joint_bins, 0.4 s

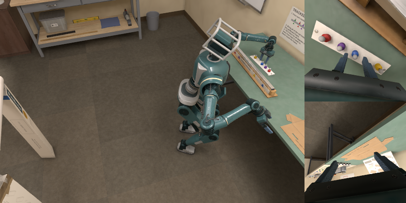R joints 115 97 -98 134 -111 70 -136, 424 -387 959, 71 -5 -70, 8 100 0, 110. L joints 89 63 -83 77 -92 95 -118, 507 441 853, 1 -1 -100, -74 67 -1, 44. Torso joints 263. Base. Camera -92 -1332 2086, -17 65 -74, 97 23 -3

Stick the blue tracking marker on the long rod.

128 128 128 128 128 128 128 255 119 128 126 128 126 118 128 102 128 128 128 128
